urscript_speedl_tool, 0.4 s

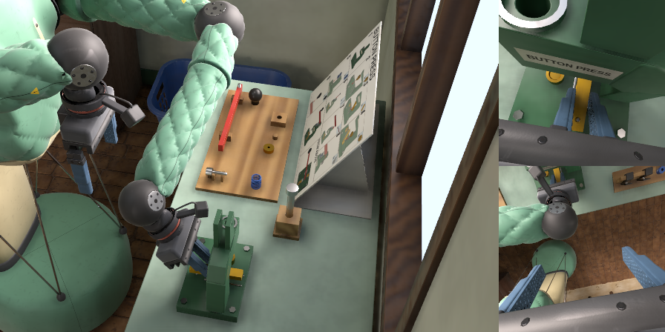R -233 751 731, 0 100 0, -19 0 -98, 110. L -57 1065 741, 59 80 -12, -19 0 -98, 19. Base. Camera 1122, 2 72 69, 100 -3 0

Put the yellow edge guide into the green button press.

speedl(in_tool([0.000, 0.000, 0.000, 0.00, 0.00, 0.00]), a=5) # right
rq_move(0) # right
speedl(in_tool([-0.012, 0.001, 0.016, 0.00, 0.03, 0.00]), a=5) # left
rq_move(255) # left
set_base([0.000, 0.000, 0.000])
